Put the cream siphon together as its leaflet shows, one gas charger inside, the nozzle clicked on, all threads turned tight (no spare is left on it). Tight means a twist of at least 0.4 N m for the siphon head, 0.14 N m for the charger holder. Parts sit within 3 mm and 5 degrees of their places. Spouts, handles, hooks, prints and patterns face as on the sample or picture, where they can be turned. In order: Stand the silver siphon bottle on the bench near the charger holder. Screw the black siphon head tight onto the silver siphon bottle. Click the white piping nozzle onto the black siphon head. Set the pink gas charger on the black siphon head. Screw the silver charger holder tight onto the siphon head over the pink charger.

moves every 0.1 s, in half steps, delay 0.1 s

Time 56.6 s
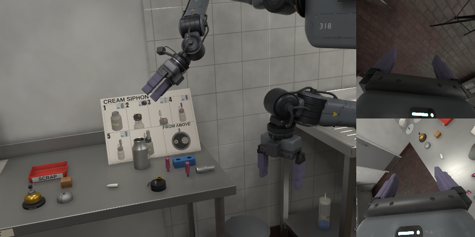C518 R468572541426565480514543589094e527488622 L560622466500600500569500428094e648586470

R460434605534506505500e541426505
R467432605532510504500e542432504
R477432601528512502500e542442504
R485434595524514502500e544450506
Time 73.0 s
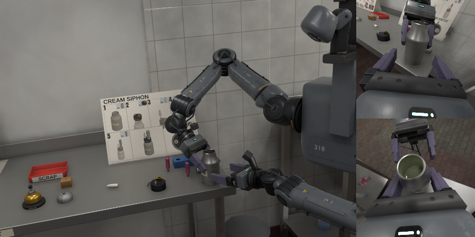C518 R520649551556562445430500429077e544565626 L528650542432515572573500569094e612637425

R500500500
R498496501
R484480516
R465466530504500502500
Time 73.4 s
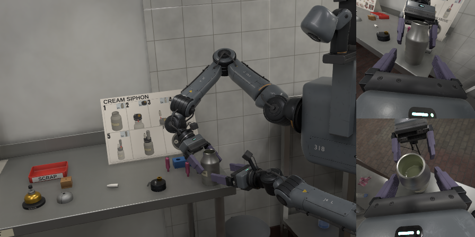C518 R519649551556562445430500429094e544565626 L528650542432515572573500569094e612637425

R441466528515504511500
R426474517530508521492
R417490498540510528500
R414504483546512533487
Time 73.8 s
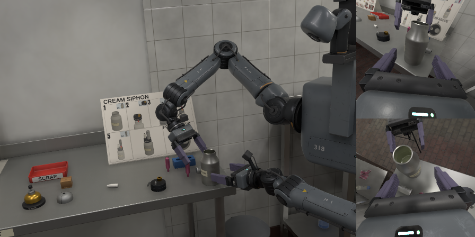C518 R505642556546576454427503432094e544556620 L528650542432515572573500569094e612637425

R409514477547514538500
R405518475545514539500
R403524471542514538500e458478412
R407530471540514538500e450500420
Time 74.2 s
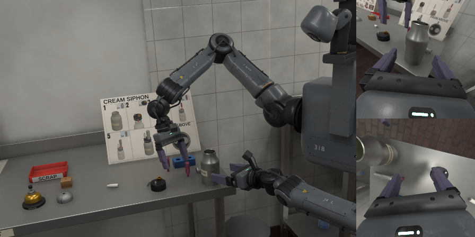C518 R485645551519596482419505441081e537547603 L528650542432515572573500569094e612637425

R422532475528512529500e449524446
R440530482516506518500e458528462
R467520492
hold
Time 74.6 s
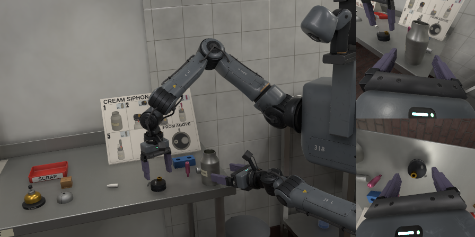C518 R469652546501600500415501447081e526550589 L528650542432515572573500569094e612637425

R500500500500502500500
hold
hold
R500498500500524500500 L483502517
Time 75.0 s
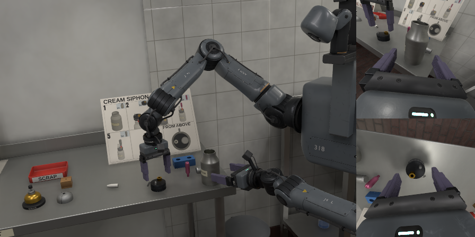C518 R469652546501600500415501448081e525551588 L528650542432515572573500569094e612637425

R500498500500550500500 L467506533
R498498504501572502500 L460506544
R500500503501588502500 L460508544
R500500500500594500500 L464510539
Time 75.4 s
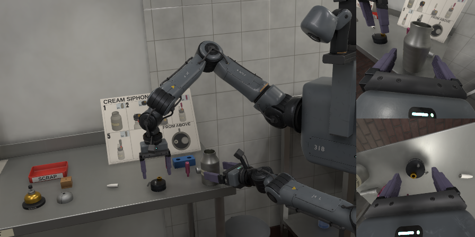C518 R469652547500600500401500489081e524552590 L521651550432515572573500568094e607637432

R502500499500596500500 L471510531
R500500500500598500500 L483504517
R500500500500598500500
R502500499500598500500
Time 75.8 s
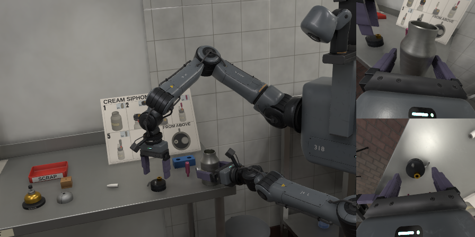C518 R469652547500600500420500560081e523557593 L515653555432515572573500568094e603638440

R502502499500598500500
R501500502500598500500 L500500500
R500500503500598500500e497508507
R500500500500596500500
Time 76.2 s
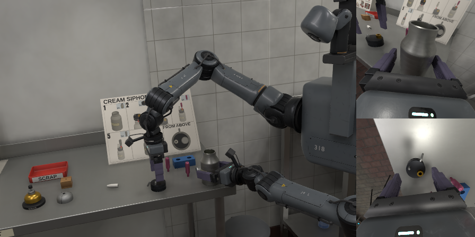C518 R469652547500600500483500599081e521562596 L516653555432515572573500569094e603638440

R500500500500596500500e498506504
R500500500500598500500e502498499
R500498500500594500500
R500498500500578500500e502498499
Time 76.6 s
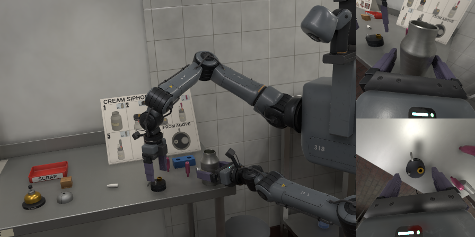C518 R469652547500600500554500584081e521562597 L516653555432515572573500569094e603638440

R500504500500558500500e502492496
R500526500500532500500
R500552500500510500500
R500556500
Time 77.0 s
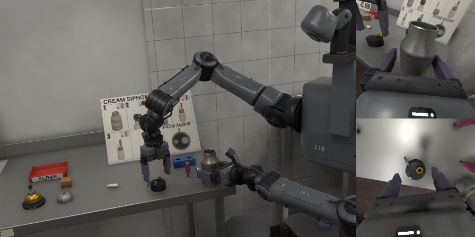C518 R469656547500600500581500559081e520562597 L515653555432515572573500569094e603638440

R502544499500500500460 L500500500500502500460
R500524500500500500460 L500500500501502502460
R500508500500500500460 L500500500501500502460
hold
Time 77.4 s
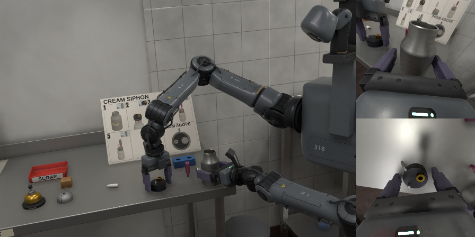C518 R469664547500600500581500559081e518567596 L516653555433514573573500568094e603638440

hold
R500498500500500500460 L500500500500500500460
R500498500500500500460 L500500500500500500490
R500500500500500500490 L500500500500500500490
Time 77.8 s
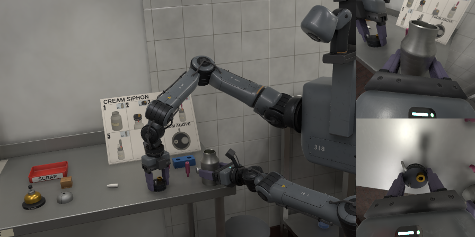C518 R469664547500600500581500558057e518567596 L516653555433514572573500568070e603638440

R500500500500500500490 L500500500500500500490
R500498500500500500490
hold
hold
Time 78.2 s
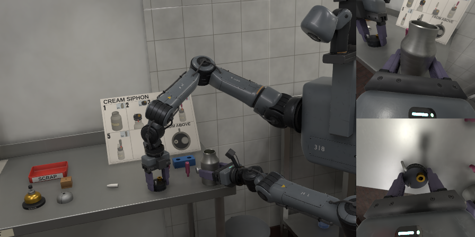C518 R469664547500600500581500558057e518567596 L516653555433514572573500568070e603638440

hold
hold
R503468500
R508434501
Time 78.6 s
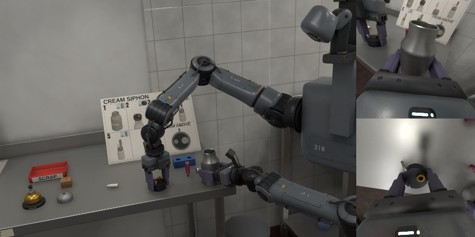C518 R469663547500600500581500558057e518567596 L516653555433514572573500568070e603638440

R531408505500498500500e537456520
R554402510500492500500e554442527
R561418513500460500500e561438523
R560442511502426499500e556448516
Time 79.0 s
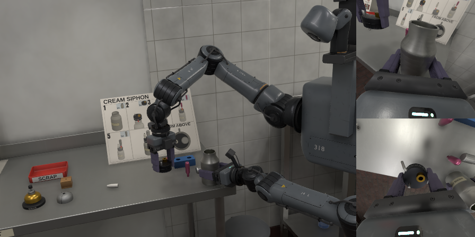C518 R477643548499600499577501564057e526557601 L516653555433514572573500568070e603638440

R547462508502408499500e544462513
R535474507502402499500
R531480505502402499500
R531482505500402500500
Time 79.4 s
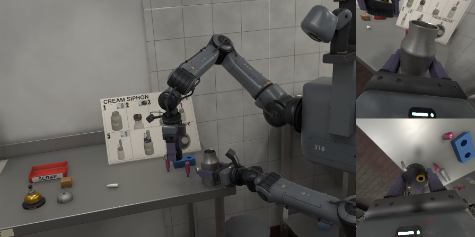C518 R487635550499600500517500599057e536548604 L516653555433514572573500568070e603638440

R529484506500402500500
R529484506500400500500e522496516
R529484506500400500500e518500519
R530484503500400500500
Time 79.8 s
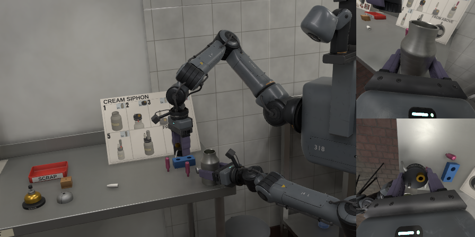C518 R494632551499600500444500583057e543545606 L516653555433514572573500568070e603638440

R531486505502402499500e524490510
R529488506502402499500e521496512
R528488505500402500500e512508521
R528488505500400500500e512508521
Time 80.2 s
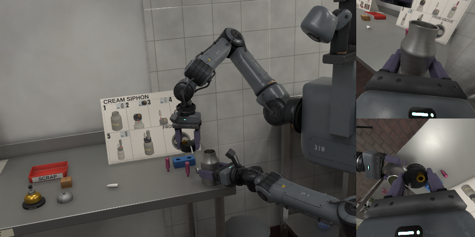C518 R501629552499600500402499521057e548543609 L516653555433514572573500568070e603638440

R528490505500400500500
R526490506500402500500
R526492506502402499500
R528492505502406499500e510508517
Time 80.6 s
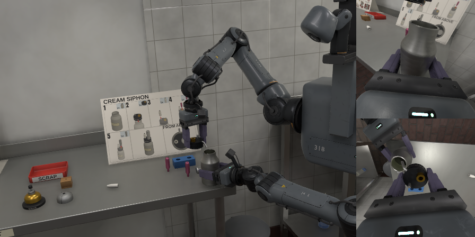C518 R507627553499600500415499447057e553543613 L516653555433514572573500568070e603638440

R534492505500422500500e508516524
R534492505500442500500
R520494503500468500500
R506498501
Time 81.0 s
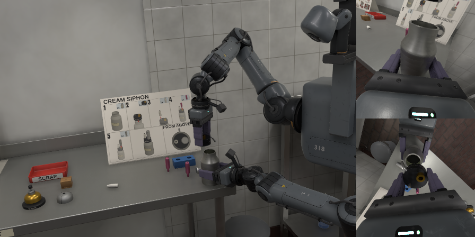C518 R514625554499600500454499411057e556545617 L516653555433514572573500568070e603638440

hold
hold
hold
hold
